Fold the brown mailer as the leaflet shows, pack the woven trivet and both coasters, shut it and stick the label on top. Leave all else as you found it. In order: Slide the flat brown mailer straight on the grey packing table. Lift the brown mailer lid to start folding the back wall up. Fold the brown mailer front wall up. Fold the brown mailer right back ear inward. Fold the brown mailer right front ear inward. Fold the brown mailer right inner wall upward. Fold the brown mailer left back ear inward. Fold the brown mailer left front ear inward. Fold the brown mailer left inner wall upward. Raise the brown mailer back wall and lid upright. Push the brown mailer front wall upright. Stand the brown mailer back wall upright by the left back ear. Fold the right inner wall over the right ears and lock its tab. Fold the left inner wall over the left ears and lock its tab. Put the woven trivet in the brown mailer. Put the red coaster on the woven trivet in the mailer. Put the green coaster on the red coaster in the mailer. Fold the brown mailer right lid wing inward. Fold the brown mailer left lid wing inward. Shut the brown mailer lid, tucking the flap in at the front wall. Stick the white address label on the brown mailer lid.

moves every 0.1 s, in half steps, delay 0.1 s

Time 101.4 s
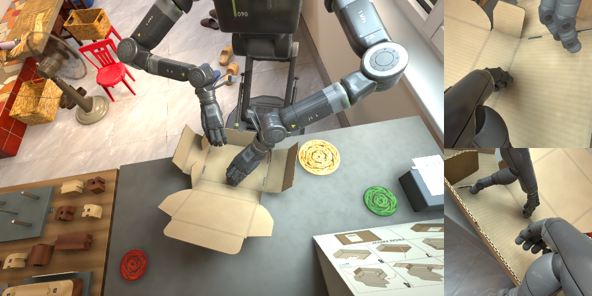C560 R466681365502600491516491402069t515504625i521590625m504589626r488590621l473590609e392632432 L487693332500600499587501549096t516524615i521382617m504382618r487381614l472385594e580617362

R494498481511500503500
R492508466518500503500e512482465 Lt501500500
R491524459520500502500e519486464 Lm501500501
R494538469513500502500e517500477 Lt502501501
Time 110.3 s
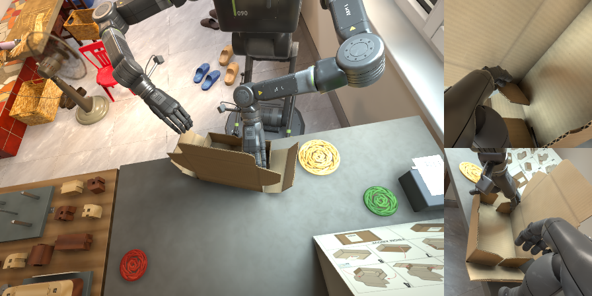C560 R433654364517598488579479443064t515507624i521587625m504587625r488588622l473589609e377610453 L499681339529595487526506597096t514527615i521380615m504380616r485378613l472386596e564606358

R434522501496460493500 Lt501496502i500502501r502507504l500501501
R438520501494462494500
R450516501495470496500 Lm500501501r502508504l500502501
R463510500498478497500 Lt502499500
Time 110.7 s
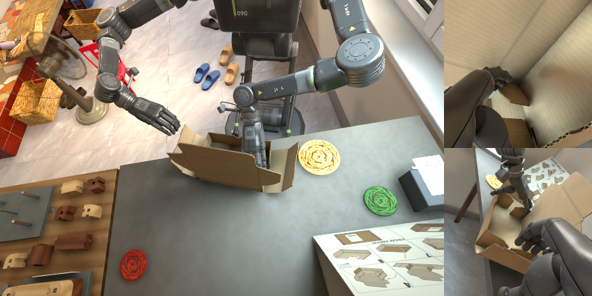C560 R420658365525596490590473465064t515507624i521587625m504587625r488588622l472589609e378614451 L499681339529595486526506596096t513525615i521382616m504381617r485378613l472388597e564606358

R481506499499486498500 Lt502500500i500499500
hold
Lt501501499m500499500
hold
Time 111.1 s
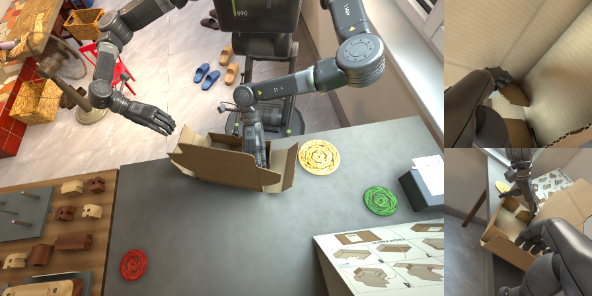C560 R418659365527596491592472471064t515507624i521587625m504587625r488588622l472589609e379615449 L499681338529595486526506596096t514525615i521381616m504382617r485379614l472389597e564606358

Lt501501499i500499500
hold
hold
R501500497 Lt500502499
R502500496
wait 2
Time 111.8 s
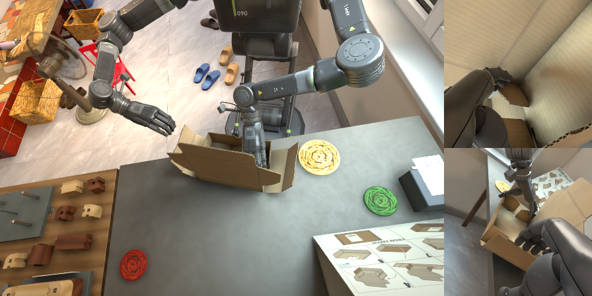C560 R418659365526596491592472471064t515507624i521587625m504587625r488588622l472589609e379615448 L499681338529595486525506596096t514525615i521380616m504381617r485379614l472389597e564606358

hold
R502516492499500498500e501502495
R505534485499500494500e506512487
R510552478498500492500
R515554478498500492500
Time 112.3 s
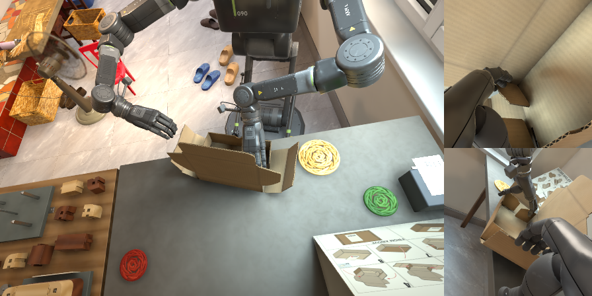C560 R419665362530595490591469471064t515507624i521587625m504587625r488588622l472589609e380618446 L499681338529595486525506596096t514525615i521380616m504381617r485379614l472389597e564606358

R527536478499500494500
R537510481498500497500
R544492484
R546486488500500500500
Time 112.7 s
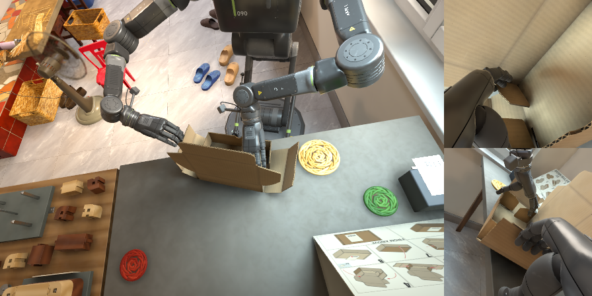C560 R425669359533594489590466472064t515507624i521587625m504587625r488588622l472589609e382621443 L499681338529595486526506596096t514525615i521380616m504381617r485379614l472389597e564606358

R545482486
R545484486e504496484
R547488485e504494484
R548492487
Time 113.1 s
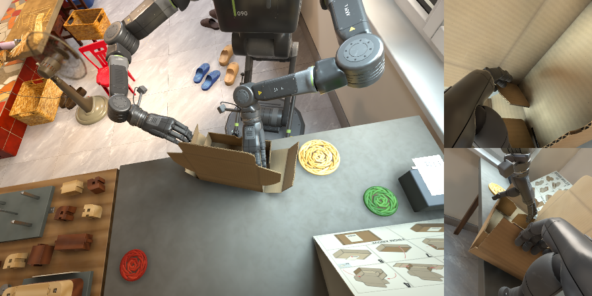C560 R433666357533594490590466472064t515507624i521587625m504587625r488588622l472589609e383621440 L499681338529595486525506596096t514525615i521380616m504381617r485379614l472389597e564606358

R548494487
R548498487
R548504487
R548510487
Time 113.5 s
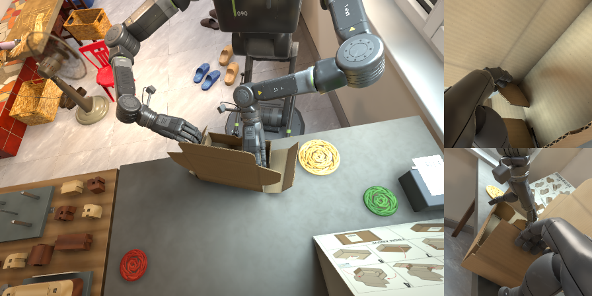C560 R443666354533594490589466471064t515507624i521586625m504587625r488588622l472589609e385622436 L499681338529595486525506596096t514525615i521380616m504381617r485379614l472389597e564606358

R543516487
R541522488501500502500
R535530489501500506500
R529536490502500508500t500502500i500498500m500498500r500497500l500498500e513502479
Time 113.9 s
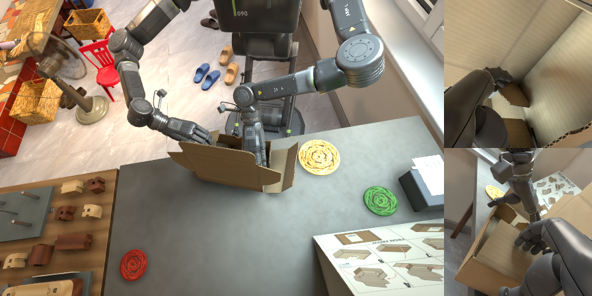C560 R451670352531594490590467471064t515507624i521586625m504587625r488588622l472589609e388624432 L499681338529595486525506596096t514525615i521380616m504381617r485380614l472389597e564606358

R523538492504500511500t500506500i500496500
R519538494503500514500t500515499i500492500m500497500r500494500l500495500
R514536497505500518500t501529496i499484499m500493500r500496500
R510530497507500521500t502533493i499482498m500490499r500495500l500495500
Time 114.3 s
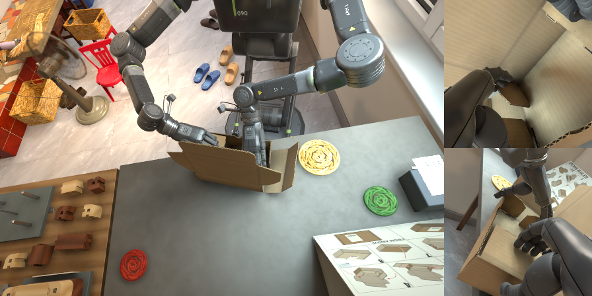C560 R454678351523597493593476471046t515519624i521579625m504582625r488582622l473584609e391624428 L499681338529595486525506596096t514525615i521380616m504381617r485380614l472389597e564606358

R505526497508500526500t502528492i500483497m500489498r500493500l500493500
R506528499510500529500t501517496i500488498m500492499r500493500
R507530500511500531500t500506499i500492499r500491500l500492500
R507528500511500531500t500503500m500499501
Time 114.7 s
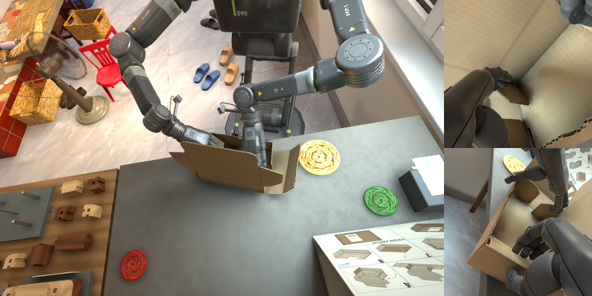C560 R453682350504600499595496469023t516531622i521567624m504571624r488575622l472577609e393620422 L499682338529595486525506597096t514525615i521380616m504381617r484378613l472389597e564606358

R503524501508498526500t500502500i500500501m500501501l500496500
R498516501506500519500t501509498i500495500m500497500r500495500l500495500
R497510502503500510500t502523492i500488497m500492498
R494504501t502523492i500486496
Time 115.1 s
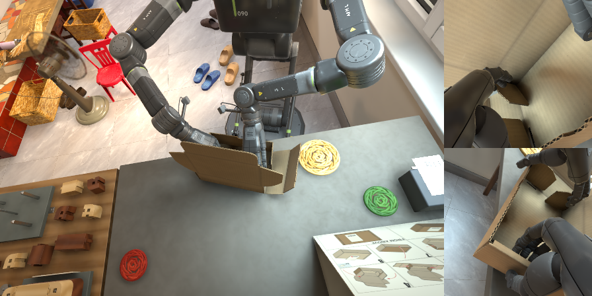C560 R453686350491600503595510470020t516533622i521567625m504569624r488569622l472570609e396618418 L499682338529595486525506597096t514525615i521380616m504381617r484378613l472389597e564606358

R494504501499500498500t502524491i500484496m500492499r500495499l500496500
R492506502t502524490i499483495m500492498
R492506502501500497500t502526489i499482495m500491498r500494498l500497500
R489508501500500496500t503527488i499481494m501490497l500497500
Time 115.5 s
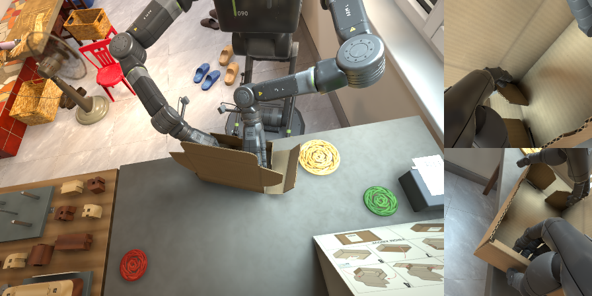C560 R453686351493600502595508470018t516534622i521567625m504568624r487567622l472567609e395619419 L499682338529595487525506597096t515525615i521380616m504381617r484378613l472389597e564606358

R489508501499500494500
R488508502498502492500t503529487i499479493m501489497
R488510502497502490500
R486510503497502490500t503529486i499477492m500488496r501494498e489508518
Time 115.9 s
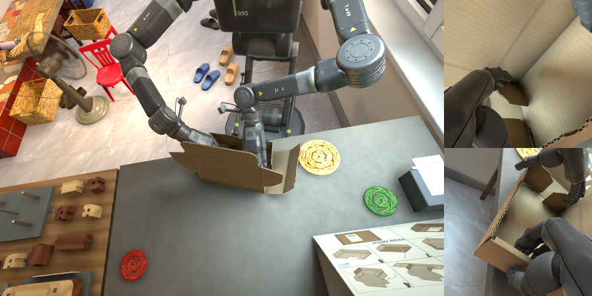C560 R452686351499600500595501470016t516536622i520567625m504568625r487568621l472565609e394621421 L499682338529595487525506597096t515525615i521380616m504381617r484378613l472389597e564606358

R486510503496500489500t503529485i500476491m500487495l501497500e489508518
R484510504496502489500t503530485i500475491m500486495
R486510503498502488500i499475491m500487495r500494499l501496499
R488508502498502488500
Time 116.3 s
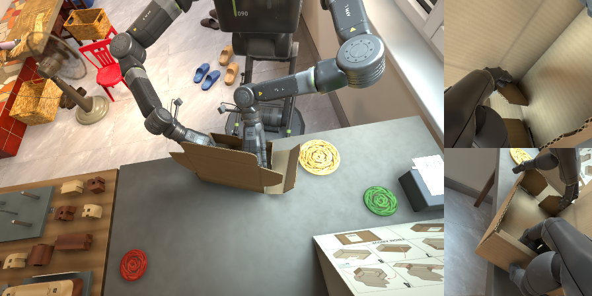C560 R450686351507600497595492470003t516543619i522561624m504562623r488564620l473564609e392622424 L499682338529595487525506597096t514525615i521380616m504381617r484378613l472389597e564606358

R490508503498500488500t503525487i498478491m501489496l500495499
R489508501496502489500i499477490r500496499
hold
hold
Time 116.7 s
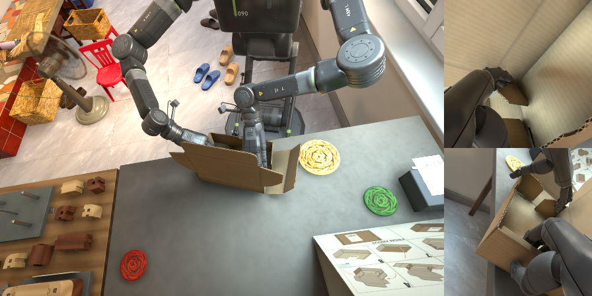C560 R450686351515599495594484471002t516544620i521561624m505562624r487563621l472564609e392625426 L499682338529595487525506597096t515525615i521380616m504381617r484378613l472389597e564606358

Rt503524488m500488495r501495499l501493499
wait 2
R492510502503502505500t501518492i498482493m500490496l501493498
R494510501503502510500t500511496i498486495m500492497r500496499
R495512503505504513500t499506498i498488496m500494497
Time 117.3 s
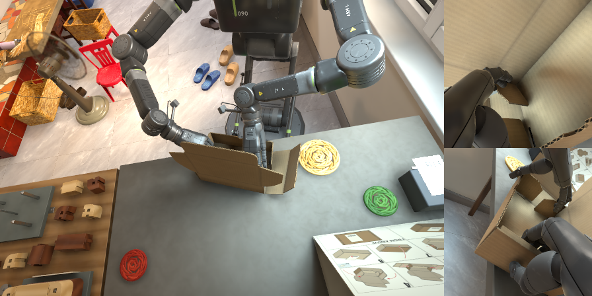C560 R450686351512599496595487471003t516543620i522561625m504562624r488563621l473563609e392624426 L499682338529595487525506597096t515525615i521380616m504381617r484378613l472389597e564606358

R497516502507504517500t499504500i499490497m500495498r500497499l501495499
R494518501506504519500t499503500
R494518501506504519500t500503499i500492497m500497499r500499500l501497500
R492516502504504516500i499493498m500498500l500498500
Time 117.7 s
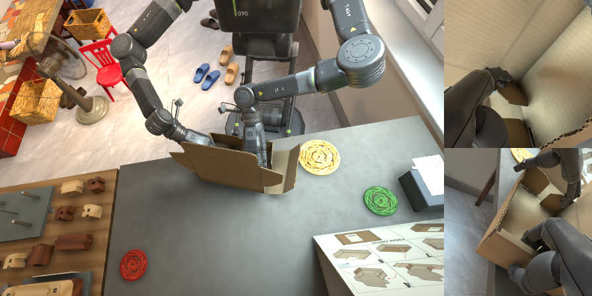C560 R451688351501600499595499470005t515540622i521559624m504560623r488561621l473561609e393622423 L499682338529595487525506597096t515525615i521380616m504381617r484378613l472389597e564606358

R494512501505504513500t501506498m500498500
R492508502503502505500
R492504502502502499500t501505499
R490504503499500494500l499498500
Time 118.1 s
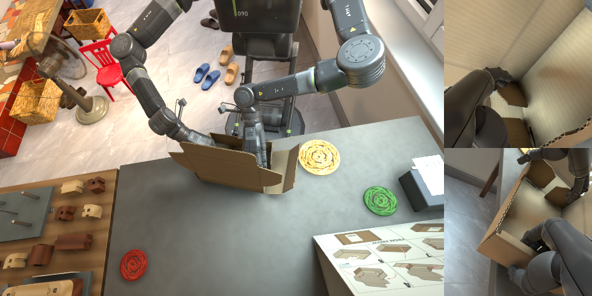C560 R451688351497600500595503469005t515540622i520560624m504561624r488562621l473561609e394621421 L499682338529595486525506597096t515525615i521380616m504381617r484378613l472389597e564606358

R490502503499502494500
hold
Rl500497499
Rr500498499
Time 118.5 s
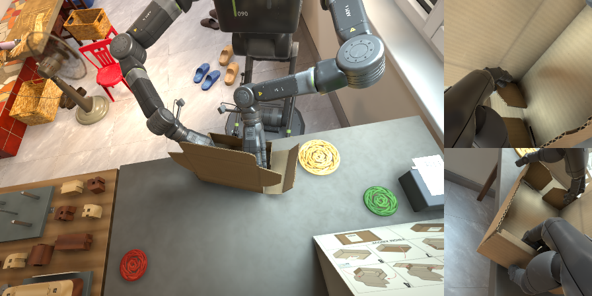C560 R450688351500600500595500469005t515539623i520559624m504561624r488561621l472561609e393622423 L499682338529595486525506597096t515525615i521380616m504381617r484378613l472389597e564606358

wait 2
R495504503503500505500
R497506502503500510500
R497508502505502513500t502505499i500494499r500499500l499498500
R497510502507502517500e508482482
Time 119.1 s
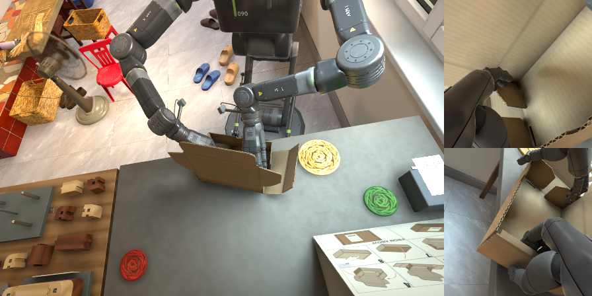C560 R450688351495600501595505469005t515539623i520559624m504560624r488561621l472560609e394620421 L499682338529595487525506597096t515525615i521380616m504381617r484378613l472389597e564606358

R497512502506502519500
R498514501506500519500t502506498m500497500l500497500
R497514502508500518500
R497512502508500518500t501507498
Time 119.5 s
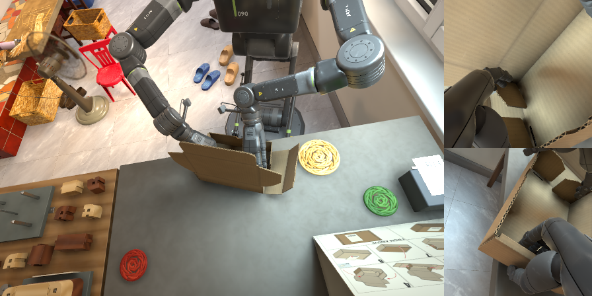C560 R451689351485599504594516469006t516539623i520559625m504560624r488561621l472559609e396618417 L499682338529595487525506597096t515525615i521380616m504381617r484378613l472389597e564606358

R497512502507502517500i500494498r500499499
R495512503505502513500
R493508504502502503500r500500501
R491506505499500494500r500502501
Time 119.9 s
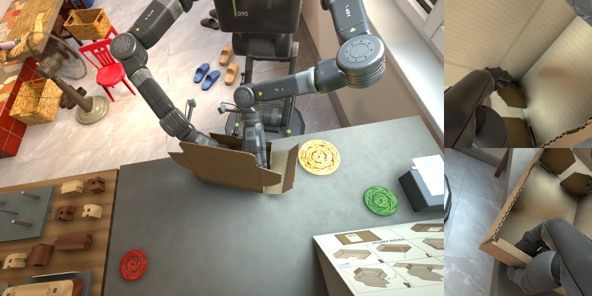C560 R451690351476597508592525469006t516538624i521559625m504560624r488560620l472557609e399616413 L499682338529595487525506597096t515525615i521380616m504381617r484378613l472389597e564606358

R489502504496500484500
R489500504494500481500t500508497r500499500
R489500504493502479500
R489498504492502477500r500499500
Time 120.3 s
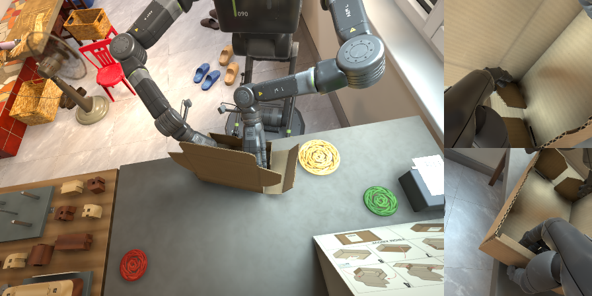C560 R450690351488599504594512469006t515539623i521559625m504560625r488561621l472559610e396619418 L499682338529595486525506597096t515525615i521380616m504381617r484378613l472389597e564606358

R491496505494502478500i500493498m501496498r500499500l501497499
R493496504496500484500
R497494502497500490500
R496496500
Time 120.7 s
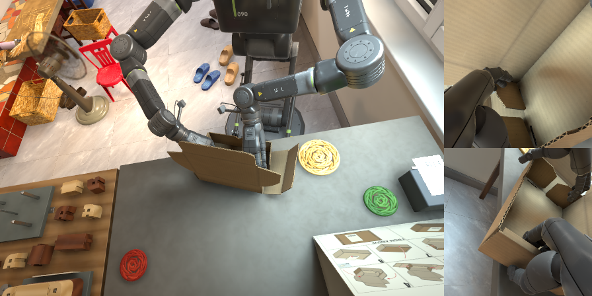C560 R450690351499600500595501469005t515539623i521559625m504560624r488561622l472559610e393622422 L499682338529595487525506597096t515525615i521380616m504381617r484378613l472389597e564606358

hold
hold
hold
R498498501500502504500t502518493i499488496m500494498r500497499l501496499
R500498500503502510500t504532484i499480492m500490496r500495498l501495499
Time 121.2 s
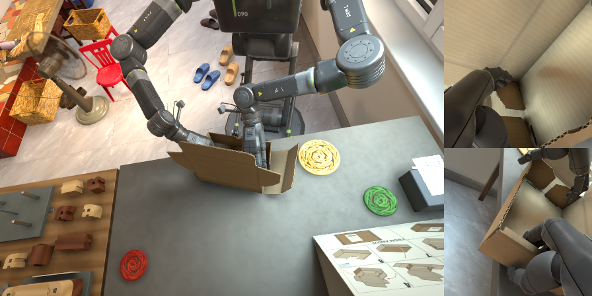C560 R450690351500600500595500469005t515539623i521559625m504560624r488561622l472559610e394622422 L499682338529595487525506597096t515525615i521380616m504381617r484378613l472389597e564606358

R500500500503502514500t505536480i499478490m500488495r500494498
R500504500504502516500i499478490e508480482
R501506502505500518500t505536479l501495498
R500508500505502518500i500478490
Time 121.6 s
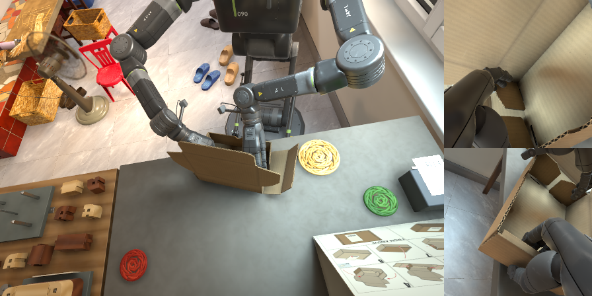C560 R450690351490599503595510469003t515539623i519557625m504558624r487559621l472558610e395618418 L499682338529595487525506597096t515525615i521380616m504381617r484378613l472389597e564606358

R500510500506502519500t506537478m501489495r501496499l502496499
R500512500506502519500
R498514501507502517500
R498514501505502513500
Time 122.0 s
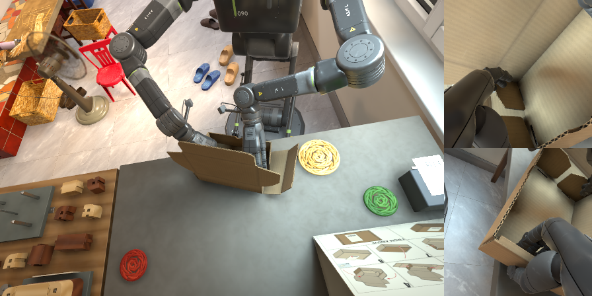C560 R450690351479597507593522470003t516538624i521557625m504558624r488558621l472556609e398616414 L499682338529595487525506597096t515525615i521380616m504381617r484378613l472389597e564606358

R495514503502502503500
R493512504498502492500
R491510505496502484500 Lt500500501i500501501m500501501r503509505l500501501
R491506505495500480500
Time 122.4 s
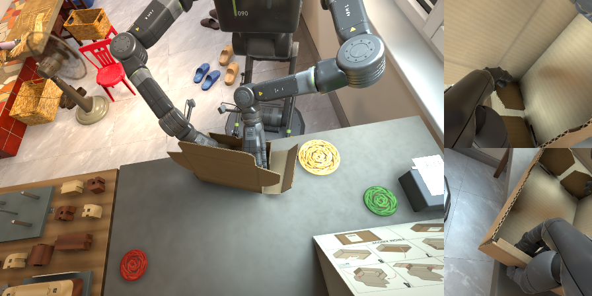C560 R450690351480598506593521469003t516538624i521556625m504557624r488558621l473555609e397617416 L499682338529595487525506597096t515525615i521380616m504381617r484378613l472389597e564606358

R490506503494500478500
R492504502494502478500
R493502504494502481500
R495502503496502484500
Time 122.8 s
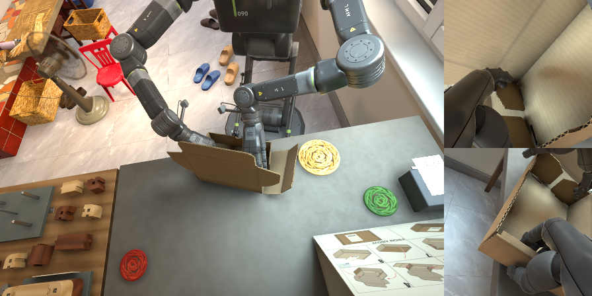C560 R450690351493600502595508469003t516539623i521557625m504558624r488558621l472557609e395620420 L499682338529595486525506597096t514525616i521381617m504382618r484378614l472389598e564606358

hold
R497502502
R497502502499502498500
hold
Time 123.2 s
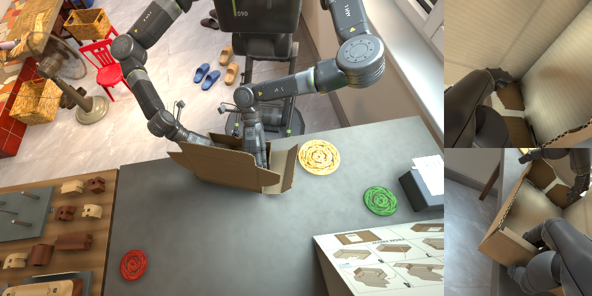C560 R450690351499600500595501470003t516539623i521557625m504558624r488559621l472558610e394622422 L499682338529595486525506597096t514525616i521381617m504382618r484378614l472390598e564606358

hold
hold
L503494505
L503476510
L504448511t501503498i500497497m500496496r502498497l500491493e512464498
